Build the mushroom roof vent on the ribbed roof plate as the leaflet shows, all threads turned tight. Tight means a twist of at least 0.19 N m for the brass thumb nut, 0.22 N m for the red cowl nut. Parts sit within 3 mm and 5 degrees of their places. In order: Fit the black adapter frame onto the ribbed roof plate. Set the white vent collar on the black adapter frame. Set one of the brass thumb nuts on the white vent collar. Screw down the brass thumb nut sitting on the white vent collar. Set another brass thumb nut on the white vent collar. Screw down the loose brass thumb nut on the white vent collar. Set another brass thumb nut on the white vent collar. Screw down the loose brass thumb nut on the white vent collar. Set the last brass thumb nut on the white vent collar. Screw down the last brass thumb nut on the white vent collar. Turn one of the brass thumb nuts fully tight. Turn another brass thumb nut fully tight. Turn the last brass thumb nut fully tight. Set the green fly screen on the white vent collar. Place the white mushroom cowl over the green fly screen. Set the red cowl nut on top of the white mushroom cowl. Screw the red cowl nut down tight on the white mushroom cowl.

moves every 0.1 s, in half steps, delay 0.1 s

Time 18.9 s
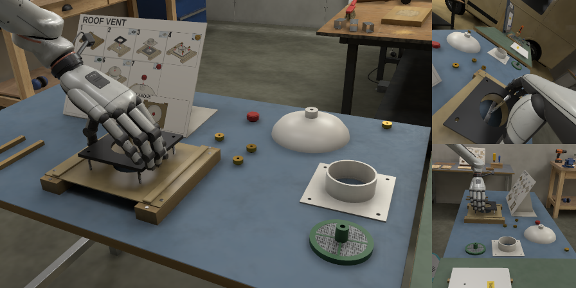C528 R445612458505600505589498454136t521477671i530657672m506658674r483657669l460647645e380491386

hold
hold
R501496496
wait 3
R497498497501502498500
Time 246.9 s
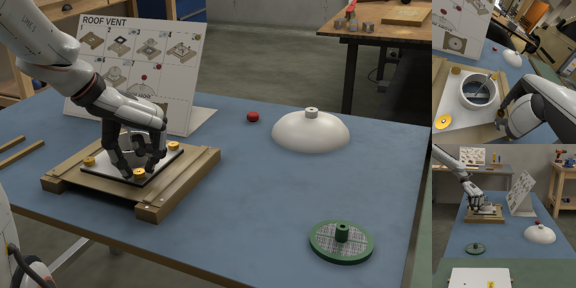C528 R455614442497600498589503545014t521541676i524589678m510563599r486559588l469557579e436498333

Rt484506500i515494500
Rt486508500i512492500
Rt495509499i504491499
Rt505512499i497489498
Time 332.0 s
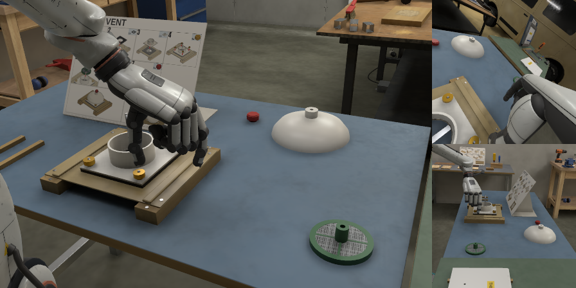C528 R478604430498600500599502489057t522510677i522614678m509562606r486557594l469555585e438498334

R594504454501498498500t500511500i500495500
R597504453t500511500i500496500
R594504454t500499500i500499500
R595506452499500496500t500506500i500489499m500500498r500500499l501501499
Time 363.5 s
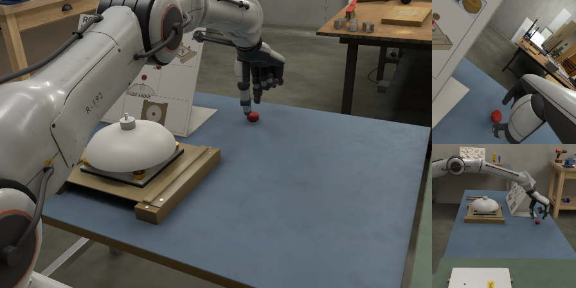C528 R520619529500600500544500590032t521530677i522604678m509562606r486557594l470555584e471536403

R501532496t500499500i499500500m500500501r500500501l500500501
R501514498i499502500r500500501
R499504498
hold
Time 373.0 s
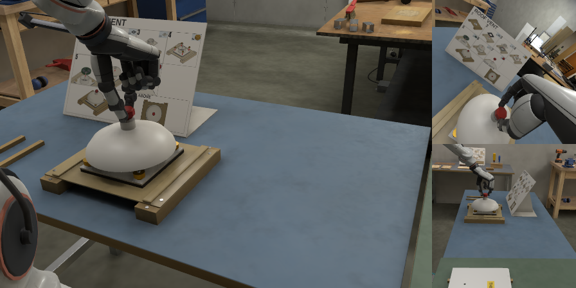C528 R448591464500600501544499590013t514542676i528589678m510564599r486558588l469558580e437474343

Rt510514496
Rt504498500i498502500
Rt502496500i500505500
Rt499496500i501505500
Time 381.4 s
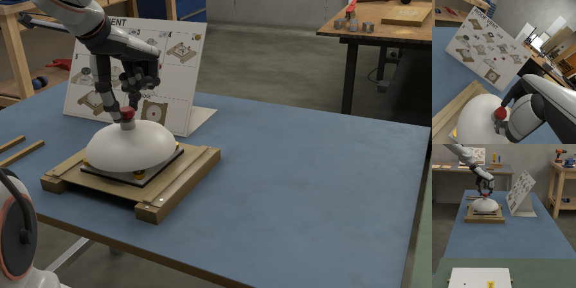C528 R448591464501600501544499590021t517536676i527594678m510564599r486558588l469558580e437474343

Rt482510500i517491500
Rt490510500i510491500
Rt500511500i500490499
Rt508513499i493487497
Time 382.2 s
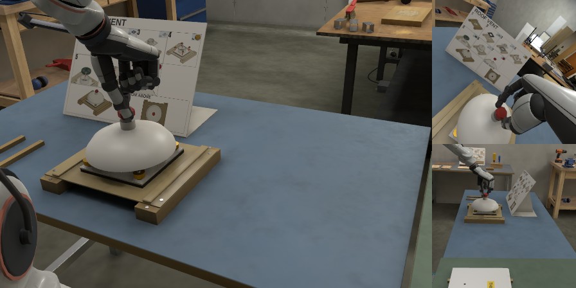C528 R448591464501600501544499590004t503548676i539583678m510564599r486558588l469558580e437474343

Rt514509498i493492496
Rt514510497i492491496
Rt515511496i492490495
Rt514512496i492489496
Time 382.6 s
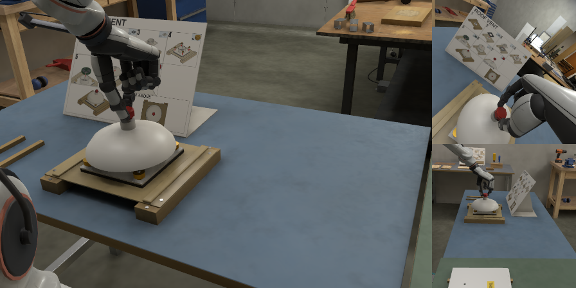C528 R448591464501600501544499590012t511543677i532588678m510564599r486558588l469558580e437474343

Rt512513496i493488496
Rt510514496
Rt503498499i498502500
Rt501495499i500505500
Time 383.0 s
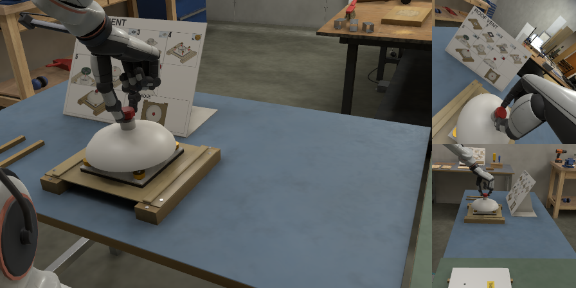C528 R448591464501600501544499590015t522541676i522590678m510564599r486558588l469558580e437474343

Rt499496500i502505500
R501498498t492498500i508502500
Rt484504500i515497500
Rt481509500i518492500
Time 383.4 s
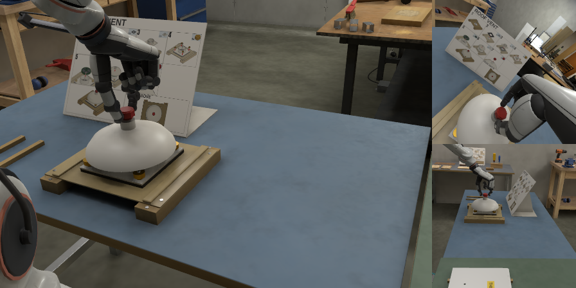C528 R448591464501600501544499590021t517536676i527594678m510564599r486558588l469558580e437474343

Rt486510500i513490500
Rt496511500i504490499
Rt505512499i495488497
Rt510513498i492487496
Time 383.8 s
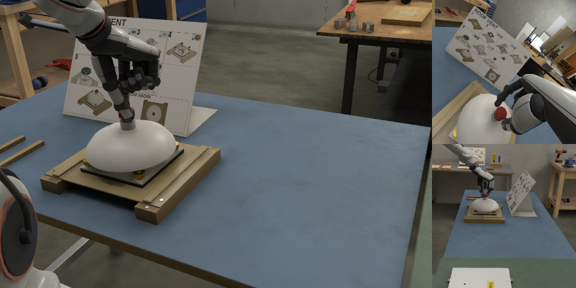C528 R448591464501600501544499590004t501548676i542582678m510564599r486558588l469558580e437474343

Rt512508499i494491497
Ri495492497
Rt513507499i494492497
Rt513508498i492492496
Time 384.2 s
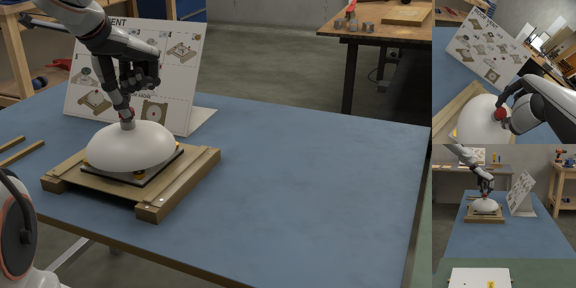C528 R448591464500600501544499590004t504548676i539582678m510564599r486558588l469558580e437474343

Rt514508497i491492496
Rt515509497i491491496
Rt515511497i492490496
Rt514513496i493489496
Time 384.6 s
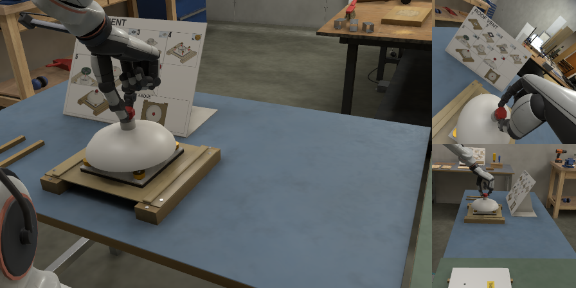C528 R448591464500600501544499590013t512542676i529588678m510564599r486558588l469558580e437474343

Rt512514496
Rt505500499i497501500
Rt503497500i499504500
Rt501497500i500505500
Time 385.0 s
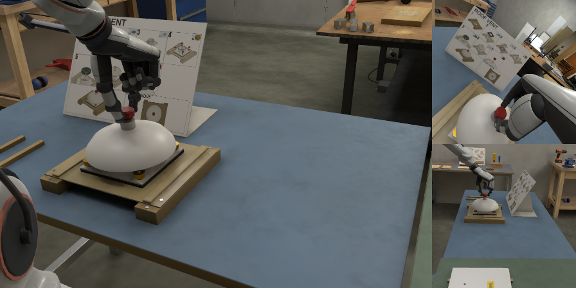C528 R448591464501600501544499590018t521539676i522591678m510564599r486558588l469558580e437474343

Rt495498500i505503500
Rt486502500i512499500
Rt481507500i517493500
Rt483510500i516490500
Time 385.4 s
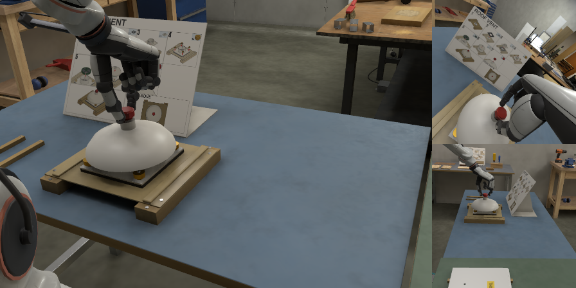C528 R448591464501600501544499590020t512538676i531594678m510564599r486558588l469558580e437474343

Rt493510499i508490499
Rt503511499i499489498
Rt510513499i493487497
Rt512509500
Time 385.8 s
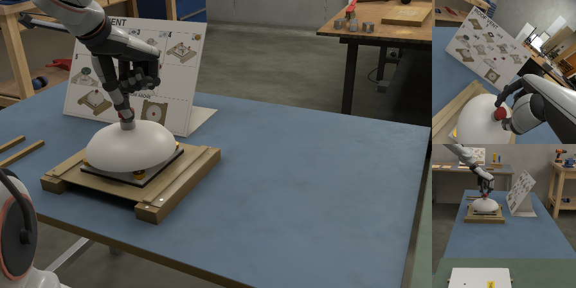C528 R448591464501600500544499590004t501548676i542582677m510564599r486558588l469558580e437474343

Ri494491497
Rt512508499i493491497
Rt513508498i492492496
Rt515508498i491492496
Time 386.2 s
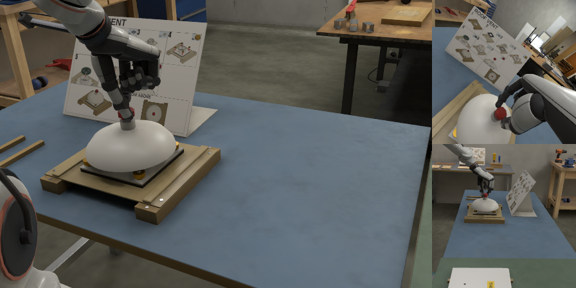C528 R448591464500600501544499590006t504547676i538584678m510564599r486558588l469558580e437474343

Rt516509497i491491495
Rt516511496i491490495
Rt515513496i493488496
Rt512514496i495487496
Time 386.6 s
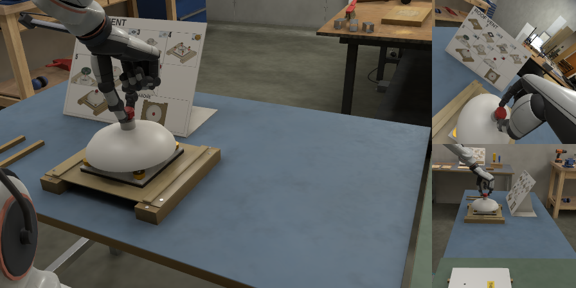C528 R448591464501600501544499590015t515541676i527590678m510564599r486558588l469558580e437474343

Rt504500500i496500500
Rt501498500i498502500
Rt500496500i499504500
Rt498497499i503503499
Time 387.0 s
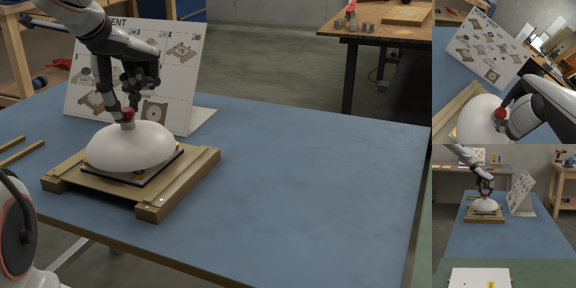C528 R448591464501600501544499590019t521538677i522593678m510564599r486558588l469558580e437474343

Rt491500500i510501500
Rt483505500i516496500
Rt481509500i517491500
Rt488510499i511490499
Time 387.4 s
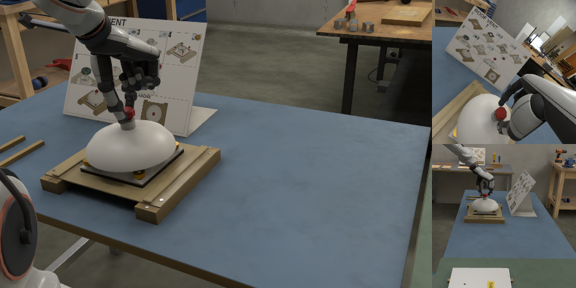C528 R448591464501600501544499590017t508539677i535592678m510564599r486558588l469558580e437474343

Rt499511499i502490499
Rt508513499i495488498
Rt511513499i493487497
Rt511508500i494491498
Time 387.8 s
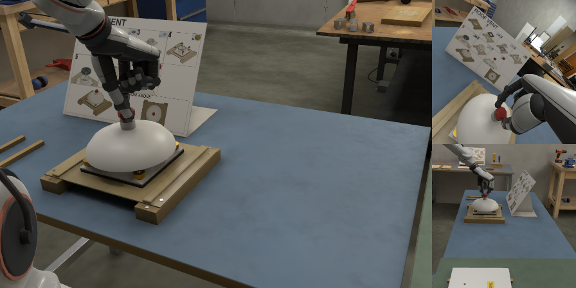C528 R448591464501600501544499590002t502549676i541581678m510564599r486558588l469558580e437474343

R501500498t512507499i494492497
Rt513507498i493492496
Rt514508498i493492496
Rt515509497i492492496
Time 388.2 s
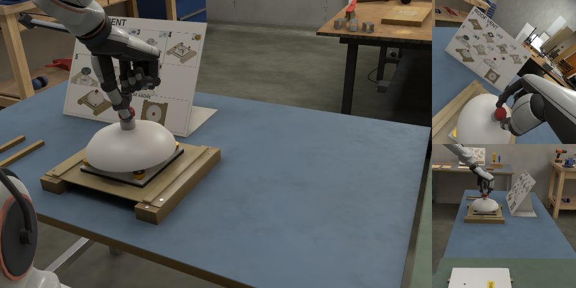C528 R448591464500600501544499590007t506546676i537584678m510564599r486558588l469558580e437474343

Rt515510497i492491496
Rt515511496i492490496
Rt513513496i493489496
Rt511514496
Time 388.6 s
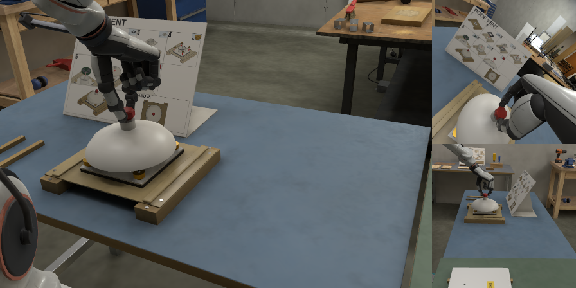C528 R448591464501600501544499590014t517541676i527589678m510564599r486558588l469558580e437474343

Rt504499500i497502500
Rt502496500i499505500
Rt500495500i500505500
Rt493498500i506502500
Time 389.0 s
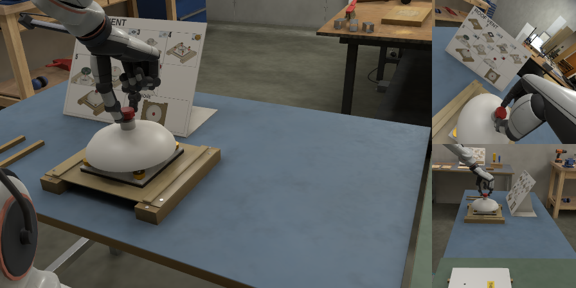C528 R448591464501600501544499590019t522538676i522593678m510564599r486558588l469558580e437474343

Rt485502500i513498500
Rt481508500i518492500
Rt484510500i515491500
Rt494511499i506490499
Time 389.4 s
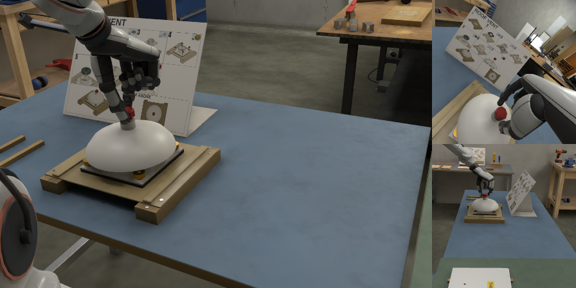C528 R448591464501600501544499590014t504541676i539589678m510564599r486558588l469558580e437474343

Rt505512499i497489498
Rt511513499i493487497
Rt512508500
Rt512507499i494491497
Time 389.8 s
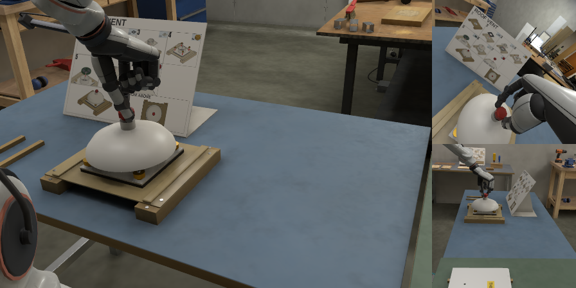C528 R448591464501600501544499590002t502549676i540581678m510564599r486558588l469558580e437474343

Rt512507499i493492497
Rt513507498i492492496
Rt515508498i492492496
Rt515509497i491491496
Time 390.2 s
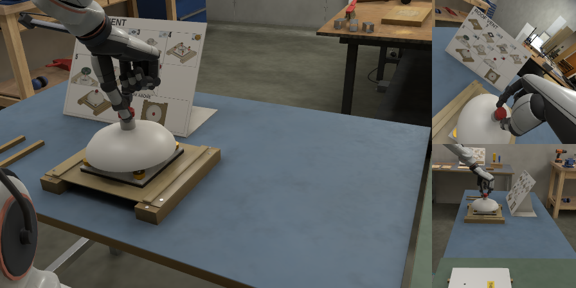C528 R448591464500600501544499590008t506545676i536585678m510564599r486558588l469558580e437474343

Rt516511497i492490496
Rt515513496i493489496
Rt513514496i495488496
Rt506500499i496501499
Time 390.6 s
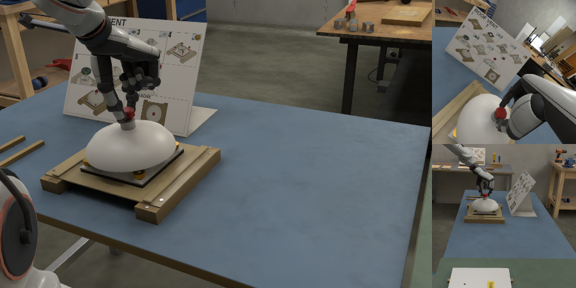C528 R448591464501600501544499590016t518540677i525590678m510564599r486558588l469558580e437474343

Rt503498499i498503499
Rt501496500i500504500
Rt496497500i503503500
Rt488500500i511500500
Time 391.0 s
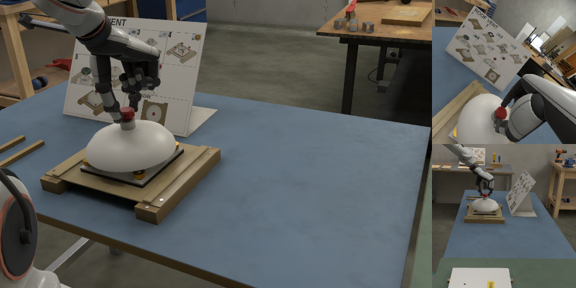C528 R448591464501600501544499590021t522537676i522594678m510564599r486558588l469558580e437474343

Rt482506500i517494500
Rt482510500i517491500
Rt490511500i509490500
Rt500511499i500489498
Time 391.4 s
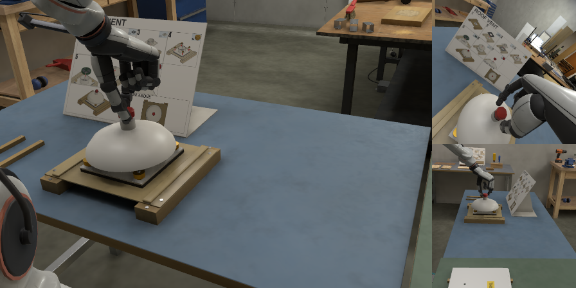C528 R448591464501600501544499590011t501543676i542588678m510564599r486558588l469558580e437474343

Rt509513499i494487497
Rt511513498i493487496
Rt512508499i494490497
Rt512508499i493491497
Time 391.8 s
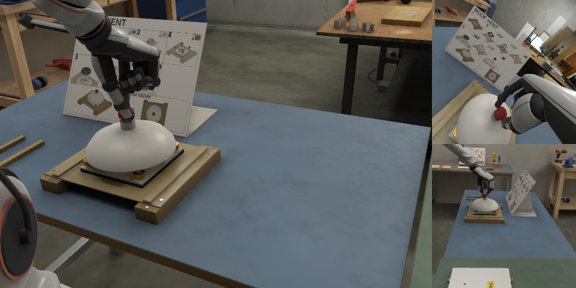C528 R448591464500600501544499590003t502549676i541582678m510564599r486558588l469558580e437474343

Rt513507499i492492497
Rt515508498i492492496
Rt516509497i491491495
Rt516511496i491490495
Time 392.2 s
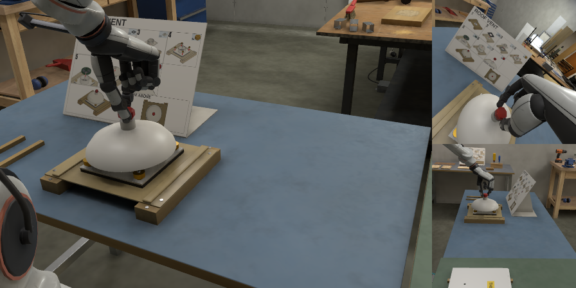C528 R448591464500600501544499590011t507544676i535587678m510564599r486558588l469558580e437474343

Rt515513496i492488495
Rt513514496i494487496
hold
Rt502498500i498502500
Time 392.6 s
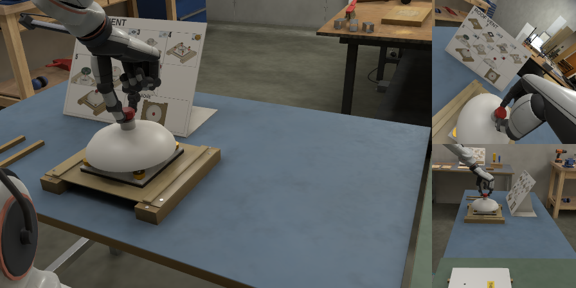C528 R448591464501600501544499590015t521540676i523591678m510564599r486558588l469558580e437474343

Rt500495500i500504500
Rt498496500i502504500
Rt492499500i508501500
Rt484504500i515497500
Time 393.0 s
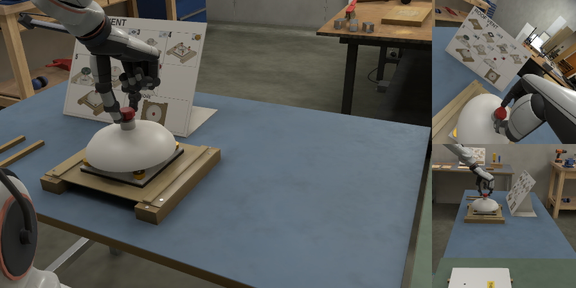C528 R448591464501600501544499590021t521536676i523594678m510564599r486558588l469558580e437474343

Rt481509500i518492500
Rt486510500i513490500
Rt496511499i503490499
Rt506512499i495488498
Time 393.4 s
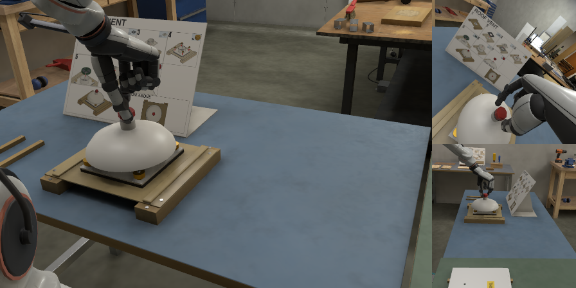C528 R448591464501600501544499590008t500545676i543586678m510564599r486558588l469558580e437474343

Rt510513498i492487496
Rt512508499i495491497
Ri495492497
Rt513507499i494492497
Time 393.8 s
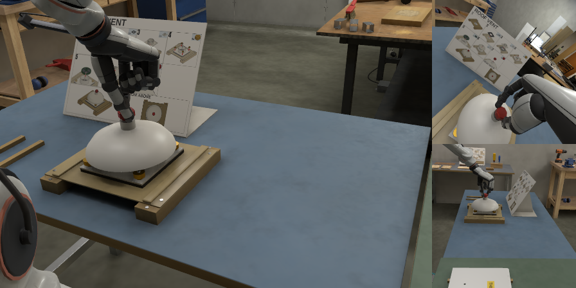C528 R448591464501600501544499590003t504548676i539582678m510564599r486558588l469558580e437474343

Rt513507498i492492496
Rt514508498i491492496
Rt515509497i491491496
Rt515511497i492490496
